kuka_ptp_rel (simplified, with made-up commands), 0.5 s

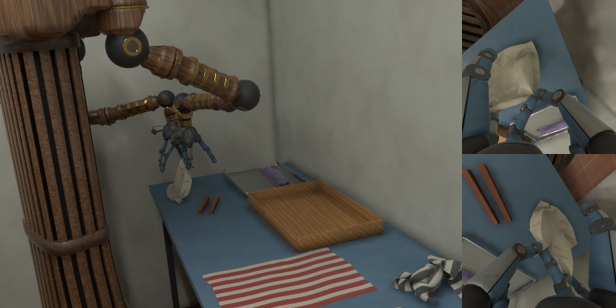R joints 13 64 -102 103 60 -79 24, 499 150 150, 3 10 -99, 33 94 10, 0, tips 0 -4 179, 115 0 177, 0 14 177, -121 0 176. L joints 79 46 -102 119 43 -92 -59, 563 283 151, 16 -7 -99, 16 99 -4, 0, tips 0 3 178, 116 0 177, 0 -15 178, -116 0 177. Torso joints 513. Base. Camera -580 -1548 725, 59 76 -26, 77 -63 -8

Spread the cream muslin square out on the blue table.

R: PTP_REL {A1 0.93, A2 -1.16, A3 -1.25, A4 -4.83, A5 -0.63, A6 3.04, A7 -4.05}
L: PTP_REL {A1 -7.40, A2 -0.40, A3 2.55, A4 -8.21, A5 0.53, A6 0.72, A7 -1.29}
